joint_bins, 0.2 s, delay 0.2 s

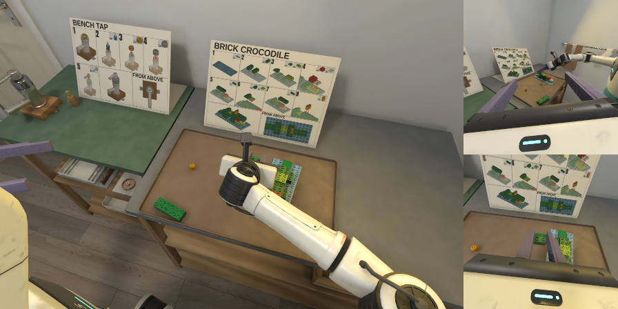R joints 87 28 -92 104 -142 71 78, 618 -50 109, 76 12 -64, 15 -99 -1, 31. L joints -37 33 75 129 -43 77 -32, 288 335 264, 66 -75 -7, -71 -65 29, 128. Torso joints 260. Base. Camera 206 -178 692, 54 27 -80, 44 -90 -1

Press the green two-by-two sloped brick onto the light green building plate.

125 137 126 121 126 119 126 0 128 129 129 128 129 128 129 255 127 128 128 128
